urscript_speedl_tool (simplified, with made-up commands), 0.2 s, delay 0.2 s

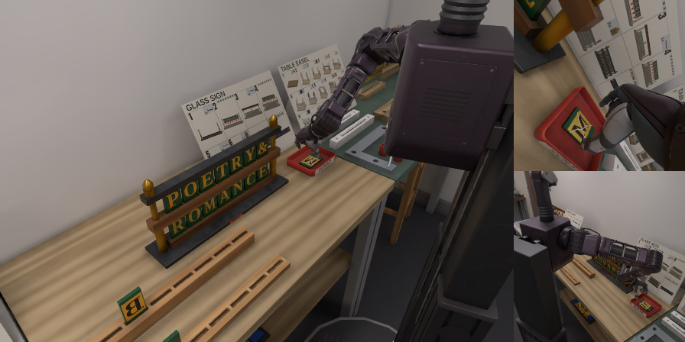R 170 657 1051, 25 93 28, -74 -1 67, 43, tips 12 2 104, 12 77 105, 5 36 62, -8 33 55, -18 33 50. Base. Camera 729, -1 58 82, 100 1 0

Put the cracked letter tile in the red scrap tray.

speedl(in_tool([-0.025, -0.069, -0.203, 0.02, 0.67, 0.00]), a=5)
rq_move(120)
set_thumb([0.000, 0.000, 0.000])
set_index([0.000, 0.000, 0.000])
set_middle([0.000, 0.000, 0.000])
set_ring([0.000, 0.000, 0.000])
set_little([0.000, 0.000, 0.000])
set_base([0.000, 0.000, 0.00])
